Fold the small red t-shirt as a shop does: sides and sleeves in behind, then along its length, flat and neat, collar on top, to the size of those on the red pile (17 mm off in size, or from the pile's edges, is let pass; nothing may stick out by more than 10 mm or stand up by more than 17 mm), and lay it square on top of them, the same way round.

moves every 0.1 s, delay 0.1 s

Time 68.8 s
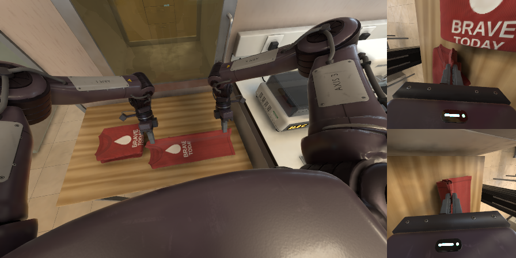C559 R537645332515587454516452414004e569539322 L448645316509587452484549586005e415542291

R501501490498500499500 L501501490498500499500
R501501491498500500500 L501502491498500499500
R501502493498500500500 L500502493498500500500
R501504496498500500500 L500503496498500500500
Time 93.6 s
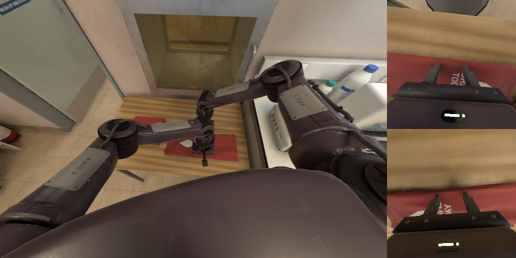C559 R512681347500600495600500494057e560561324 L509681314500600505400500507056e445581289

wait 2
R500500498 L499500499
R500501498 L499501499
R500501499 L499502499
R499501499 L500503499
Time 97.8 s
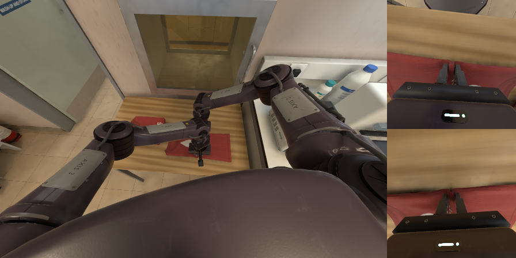C559 R507684348499600495600500494018e556564324 L505684315501600505400501507018e442582289

R496503499500500500495 L494503500500500500495
R497503498500500500495 L495503500500500500495
hold
hold
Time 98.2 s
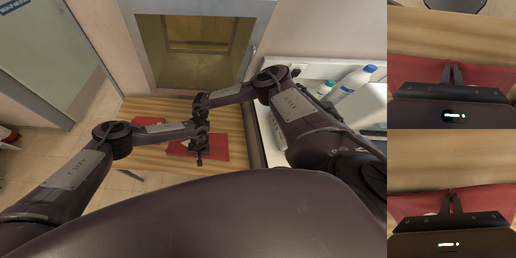C559 R506684348500600495600500494007e554564324 L504684315501600505400501507007e441582289

hold
hold
R499502498
hold
R499503499
L497502499
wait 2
R498500499 L496499499500500501500
R497497499500501500500 L494496499501500502500
R496493499 L495493500
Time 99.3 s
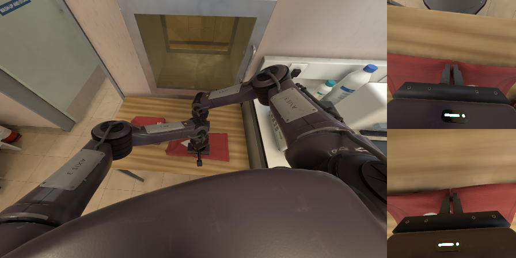C559 R506684348500600494600500494007e554564324 L503684315500600505400500507007e440582289

R495489499501501501500 L495490499500500501500
R495487499 L495487499
R494486499500500501500 L494486499500500501500
R492485500500500501500 L491485499
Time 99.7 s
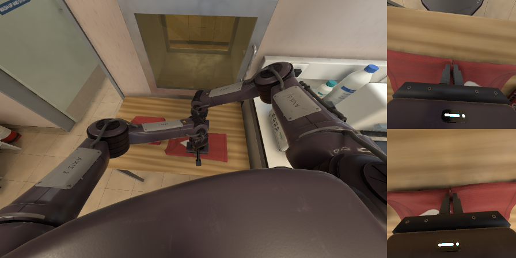C559 R504680348499600495600501492007e556562324 L502680315499600505400499507007e439580289

R491484500500500501500 L491484500500500501500
R490484500500500501500 L490485500500500502500
R489485499500500502500 L489485499
R489485500 L489485499500500502500
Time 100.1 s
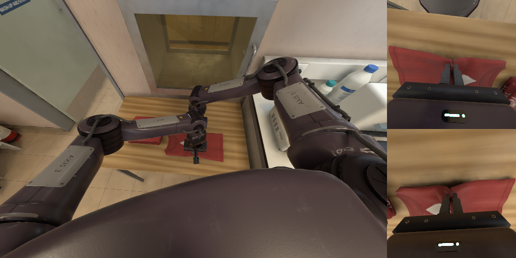C559 R501673348497600495600503493007e556559325 L498673315497600505400496507007e435577290

R489486500500500501500 L488486499
R487486499500500502500 L488486500500500502500
R487486499 L487486500e492489503
R487485500501500502500 L487486500501500502500e492484504
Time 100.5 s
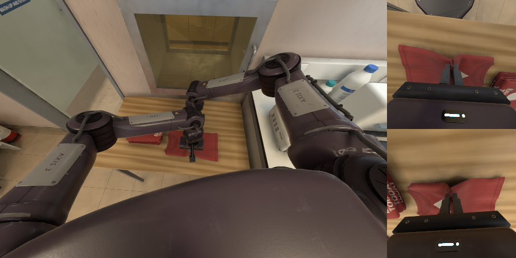C559 R495666348494600495600506493007e555555325 L493666315494600505400494507007e430572291

R487486500 L487486499e494480505
R487486500500500502500 L487486499500500502500e496478505
R487486500500500502500 L487486500500500502500e495478504
R487486499500500502500 L487486500500500502500e497476504
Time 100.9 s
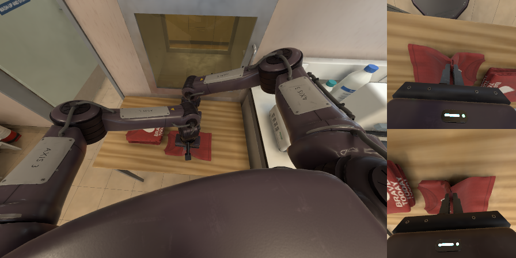C559 R490661349492600495599508493007e554554325 L488661316492599506401491507007e428565293

R487486499 L487486500500500502500e497477503
R488486500500500502500 L488485499500500502500e495483501
R488486500 L488486499500500502500e494487500
R488486499501500502500 L487486500e495486500
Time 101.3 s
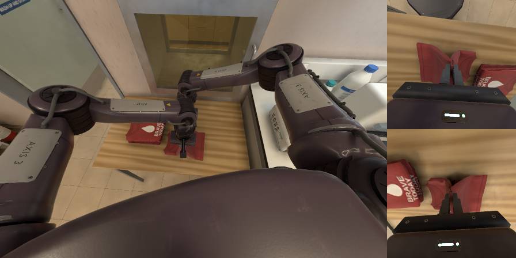C559 R485655349489599495599511493007e553551325 L482655316489599506401488507007e426556294

R487486499 L487486500500500502500
R486486500500500501500 L487486500500500502500e495484500
R486486500500500502500 L487487499e493484498
R488486500 L487486500500500502500e493481498
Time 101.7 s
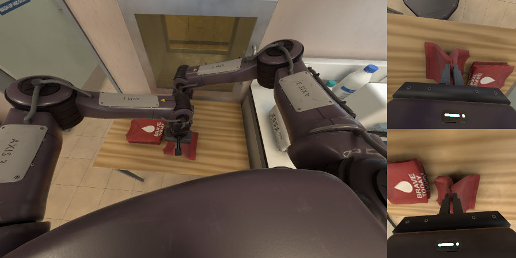C559 R479650349487599496599513493007e550549326 L477649316486599506401486507007e423549294

R488486500500500501500 L487486500e497480498
R487486500500500502500 L488486499500500502500e494482497
R487486500 L487486499500500502500
R488486500501500502500 L488486500500500502500
